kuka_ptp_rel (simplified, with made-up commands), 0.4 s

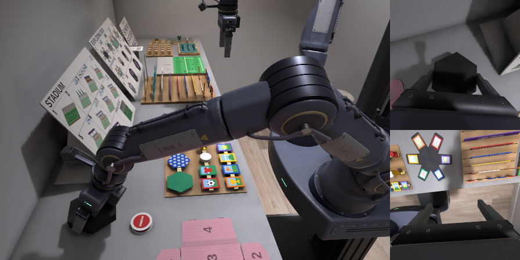R joints 16 -9 2 101 -19 84 -13, 311 -371 255, 0 0 -100, 0 -100 0, 110. L joints 2 51 4 67 -21 38 -11, 695 185 60, 43 -15 -89, -35 -94 -1, 100. Torso joints 443. Base. Camera 491 612 567, -6 -82 -57, -100 7 1

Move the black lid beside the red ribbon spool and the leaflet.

R: PTP_REL {A1 -0.01, A2 0.07, A3 0.02, A4 -0.04, A5 -0.01, A6 0.00, A7 0.04}
L: PTP_REL {A1 -4.98, A2 -4.12, A3 -0.12, A4 13.74, A5 -2.00, A6 -7.18, A7 2.05}
L: GRIP(96.2)
